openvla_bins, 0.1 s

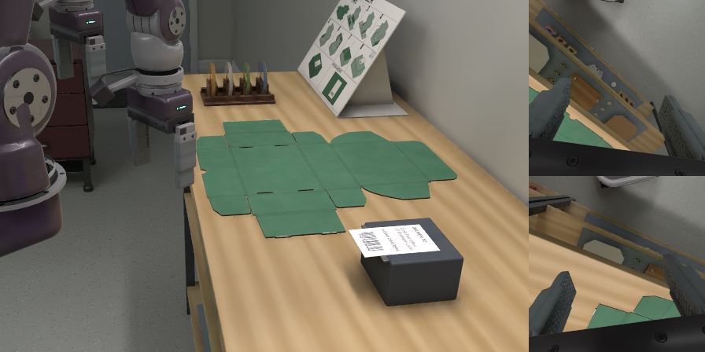R -153 -13 976, -3 90 43, -72 -32 62, 94. L -326 -174 1156, -3 90 43, -72 -32 62, 94. Base. Camera 571, 3 -90 -43

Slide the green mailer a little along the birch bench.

128 128 128 128 128 128 255 128 128 128 128 128 128 255 128 128 128
